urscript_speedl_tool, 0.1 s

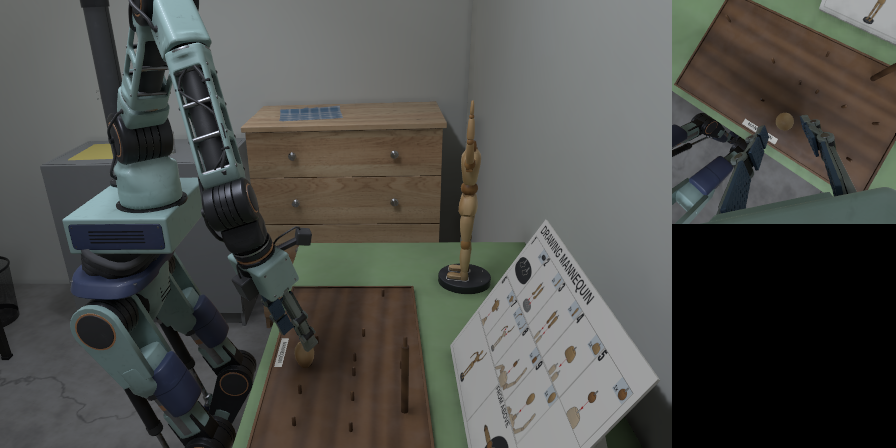R -94 539 813, 25 94 23, 66 1 -75, 58. Base. Camera 630, -2 38 92, 100 4 0

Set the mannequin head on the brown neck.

speedl(in_tool([-0.010, -0.002, 0.007, 0.00, 0.00, 0.00]), a=5)
rq_move(147)
set_base([0.000, 0.000, 0.00])
